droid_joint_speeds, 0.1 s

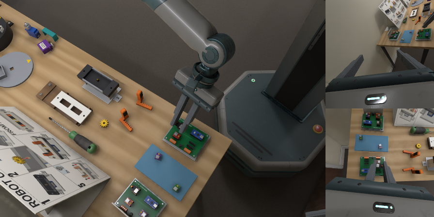R joints 69 37 -106 121 -152 76 96, 564 -143 72, 51 3 -86, 4 -100 -1, 23. L joints 93 -19 125 124 140 113 -169, 608 275 240, 70 -53 -48, -70 -65 -31, 128. Torso joints 800. Camera 795 71 851, -27 -33 -90, -72 70 -4

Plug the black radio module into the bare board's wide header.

[-0.04, 0.05, -0.02, 0.02, -0.14, -0.06, -0.07, 0.89, 0.00, 0.00, 0.00, 0.00, 0.00, 0.00, 0.00, 0.00, 0.000]
